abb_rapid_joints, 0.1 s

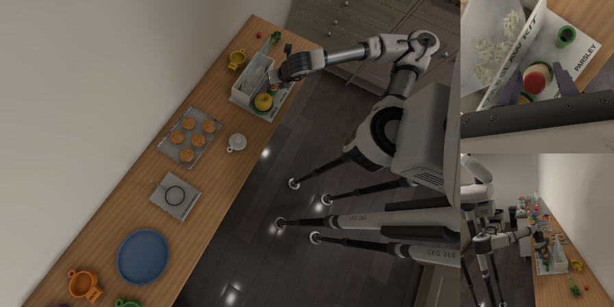R joints 102 96 -90 138 -110 85 90, 567 -245 976, 26 -32 -91, -78 -62 0, 52. Torso joints 687. Base. Camera 527 347 1700, 10 -30 -95, -91 -41 3
MoveAbsJ [102.1,95.6,-89.8,138.4,-110.2,85.2,89.7], vmax, fine, tool0;
g_MoveTo 51.6;
Set_torso [686.8];
Set_base [0.0,0.0,0.0];

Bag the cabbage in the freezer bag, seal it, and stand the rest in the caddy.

MoveAbsJ [102.6,97.0,-86.3,139.4,-106.8,86.6,90.1], vmax, fine, tool0;
